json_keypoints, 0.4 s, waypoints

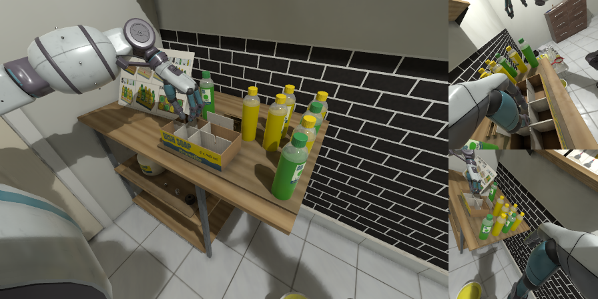R 576 -158 343, 0 0 -100, 77 64 0, 119, tips 21 -14 152, 30 130 154, 6 130 155. L 577 508 136, 3 -4 -100, -39 92 -5, 14, tips 21 -41 153, 30 -75 154, 6 -75 154. Base. Camera 243 55 452, 58 49 -65, 65 -76 0
{"right": {"points": [576.1, -158.2, 462.9, 522.7, -203.0, 343.0, 629.3, -113.7, 342.8], "thumb": [21.3, -13.6, 151.9], "index": [29.9, 129.6, 153.6], "middle": [5.8, 130.3, 154.5]}, "left": {"points": [574.2, 513.7, 255.5, 570.6, 523.7, 134.8, 583.9, 493.0, 136.5], "thumb": [21.4, -41.1, 153.2], "index": [30.0, -74.9, 154.3], "middle": [5.8, -75.2, 154.5]}, "base": [0.0, 0.0, 0.000]}

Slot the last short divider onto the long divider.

{"right": {"points": [576.3, -158.3, 462.7, 522.9, -203.0, 342.8, 629.5, -113.7, 342.6], "thumb": [21.2, -13.5, 151.9], "index": [30.0, 129.5, 153.6], "middle": [5.7, 130.2, 154.5]}, "left": {"points": [630.2, 484.4, 262.1, 624.2, 491.0, 141.2, 652.1, 472.1, 143.5], "thumb": [21.5, -40.8, 153.2], "index": [30.0, -74.8, 154.4], "middle": [5.8, -75.3, 154.4]}, "base": [0.2, 0.0, 0.000]}
